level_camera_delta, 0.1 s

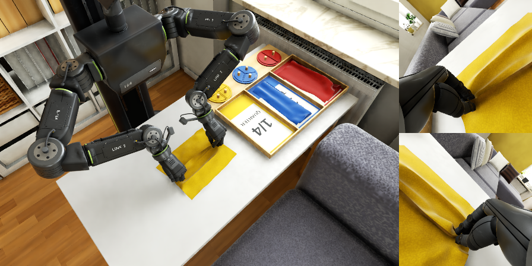R -113 912 464, 2 100 -1, 73 -2 -69, 0, tips 12 28 105, 20 37 104, 5 39 106, -9 36 47, -18 35 43. L 14 912 596, 0 100 -2, -73 2 69, 0, tips 12 -27 105, 19 -39 104, 4 -39 106, -8 -36 46, -18 -35 42. Base. Camera 926, -4 81 58, 100 5 0

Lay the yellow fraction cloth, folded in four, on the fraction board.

R499498499500500500500t502521492i496493497m499490494r500500500l500499501 L500497500t503478492i498508496m500510494r500500500l500500500 B500500500
